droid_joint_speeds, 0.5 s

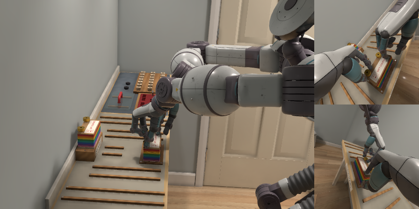R joints 118 38 -87 123 53 -47 43, 643 118 68, 13 25 -96, 55 78 28, 16, tips 22 32 153, 23 84 155, 9 54 93. L joints -18 117 47 119 87 -37 23, 694 232 78, 0 -3 -100, -82 57 -2, 1, tips 3 -43 153, 41 -72 154, 8 -56 97. Torso joints 284. Base. Camera 616 1489 681, 3 -94 -35, -100 -5 4

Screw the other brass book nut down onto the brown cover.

[0.00, 0.00, 0.00, 0.00, 0.00, 0.00, 0.00, 0.87, 0.000, 0.000, 0.000, 0.000, 0.000, 0.000, 0.000, 0.000, 0.000, 0.00, 0.00, 0.00, 0.00, 0.00, 0.00, 0.00, 0.91, 0.037, 0.005, -0.002, -0.034, -0.004, -0.002, 0.000, 0.000, 0.000, 0.000, 0.000, 0.000, 0.000]
